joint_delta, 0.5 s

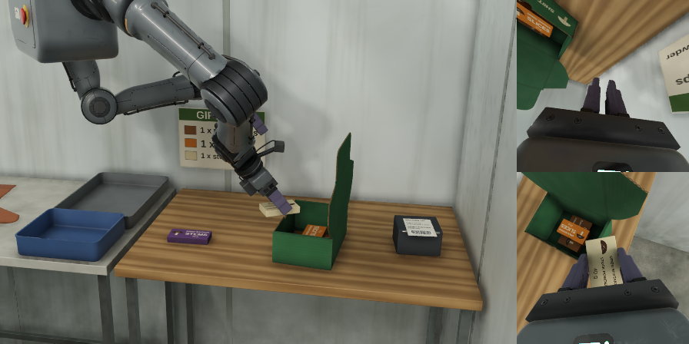R joints 35 57 -89 111 2 -61 -83, 431 -262 195, 60 -12 -79, -20 -98 -1, 53. L joints 9 -9 -14 95 16 -70 -19, 586 89 289, 55 -15 -82, 26 96 0, 15. Torso joints 726. Base. Camera -357 -1458 766, 49 81 -32, 86 -51 1

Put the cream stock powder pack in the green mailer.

R500500500500501499500497 L499499502501498500499500 B503502476
